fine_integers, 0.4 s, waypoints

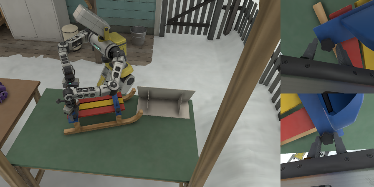R 434 142 167, 0 0 -100, 81 -58 0, 32. L 539 362 166, 0 0 -100, -89 -45 0, 48. Base. Camera 824 1370 1318, -47 -55 -69, -77 64 2
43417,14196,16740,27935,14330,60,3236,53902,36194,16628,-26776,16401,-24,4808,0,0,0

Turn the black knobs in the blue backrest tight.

43380,14193,16805,27950,14330,35,2263,53902,36194,16428,-26790,16415,-50,2808,-1,-5,1
